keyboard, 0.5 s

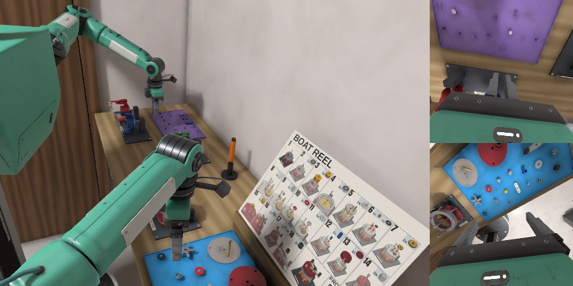R -42 537 507, 0 100 0, 6 0 -100, 110. L -226 626 1319, -1 100 0, 42 0 -91, 15. Base. Camera 1536, 4 50 86, 100 -8 0

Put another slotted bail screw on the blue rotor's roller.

L> d81 f61 w30
